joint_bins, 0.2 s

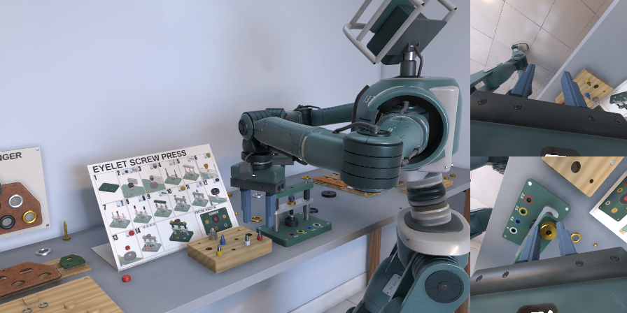R joints 77 21 -79 108 -99 100 165, 382 -27 161, 0 0 -100, 98 19 0, 27. L joints 89 80 -85 125 -88 93 -60, 347 332 196, 0 -1 -100, 96 -27 0, 45. Torso joints 430. Base. Camera 134 1192 540, 28 -93 -22, -96 -29 -3

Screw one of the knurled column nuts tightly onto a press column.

130 128 126 128 129 126 88 98 128 128 128 128 128 128 128 105 128 128 128 128
